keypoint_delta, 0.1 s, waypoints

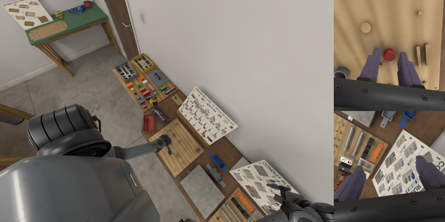R 514 665 -170, 0 100 0, 20 0 98, 94. L -9 1028 130, 0 100 0, -98 0 -22, 34. Base. Camera 1054, 0 91 40, 100 0 0

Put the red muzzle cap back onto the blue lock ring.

R500500500 L500510500522500505477500496 B500500500
